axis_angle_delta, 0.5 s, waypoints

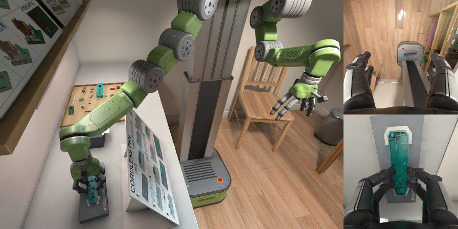R 389 -649 45, 1 0 -100, -9 100 0, 23, tips 19 -20 146, 18 19 146, -18 19 146, -18 -22 146. L 348 171 258, 0 0 -100, 0 -100 0, 126, tips 18 74 147, 18 -74 147, -18 -74 147, -18 74 147. Base. Camera 840 -478 734, -75 21 -63, 23 97 5

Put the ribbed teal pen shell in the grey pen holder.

right position: 0.6 0.2 -0.1; rotation: 0.11 0.09 0.99 0.5; gripper: 0.7; thumb: 0.0 0.5 -0.2; index: 0.0 -0.8 -0.3; middle: 0.0 -0.8 -0.3; ring: 0.0 0.9 -0.3
left position: 0.0 0.0 0.0
base: 0.0 0.0 0.0
